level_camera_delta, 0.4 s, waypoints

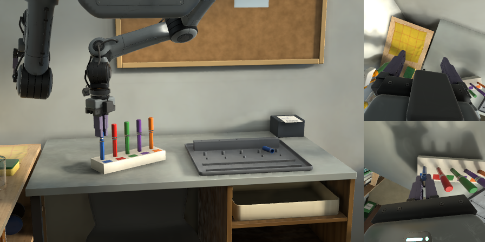R -278 446 1731, -1 100 0, 60 1 80, 13. L -547 253 1868, -24 90 37, 94 12 30, 94. Base. Camera 579, 0 23 97, 100 0 0

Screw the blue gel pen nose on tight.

R500501500500596499496 L500500500500500500500 B500500500
